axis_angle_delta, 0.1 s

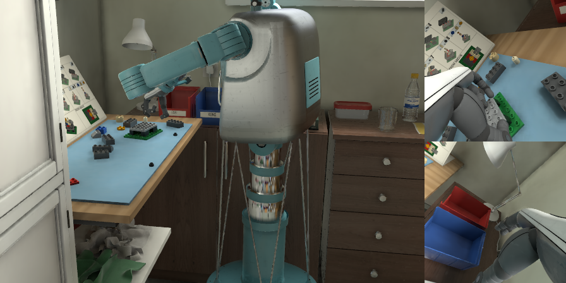R 300 -467 284, 0 0 -100, 100 0 0, 96, tips 15 -12 123, 21 106 124, 4 106 125. L 432 64 60, 0 0 -100, -100 6 0, 30, tips 15 -16 110, 15 -77 111, 6 -43 73. Base. Camera -590 1696 557, 41 -86 -29, -90 -43 0

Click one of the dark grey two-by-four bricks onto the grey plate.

right position: 0.0 0.0 0.0
left position: -1.6 -5.8 0.2; rotation: 0.00 0.00 -1.00 6.0; gripper: 3.2; thumb: 0.0 0.2 -0.1; index: 0.0 -0.3 -0.1; middle: 0.0 0.0 0.2
